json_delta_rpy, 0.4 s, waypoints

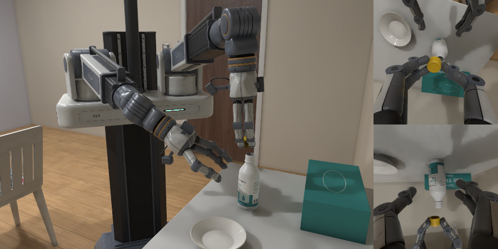R 616 113 91, 49 69 -53, -81 58 0, 73, tips 0 -46 146, 12 45 147, -12 45 147. L 656 161 174, 9 7 -99, -82 57 -3, 20, tips 0 17 144, 12 -20 146, -12 -19 146. Camera 1214 -144 377, -92 27 -27, 29 96 -1

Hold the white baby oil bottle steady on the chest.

{"right": {"position": {"x": 2.0, "y": 4.1, "z": -1.4}, "rotation": {"roll": 0.0, "pitch": 0.1, "yaw": 1.0}, "index": {"index_x": 0.0, "index_y": -0.3, "index_z": 0.0}, "middle": {"middle_x": 0.0, "middle_y": -0.3, "middle_z": 0.0}}, "left": {"position": {"x": -3.0, "y": 4.6, "z": -1.4}, "rotation": {"roll": 0.0, "pitch": 0.1, "yaw": 2.5}, "grip": 0.04, "thumb": {"thumb_x": 0.0, "thumb_y": -5.8, "thumb_z": -1.9}, "index": {"index_x": 0.0, "index_y": 5.3, "index_z": -1.4}, "middle": {"middle_x": 0.0, "middle_y": 4.0, "middle_z": -1.0}}}
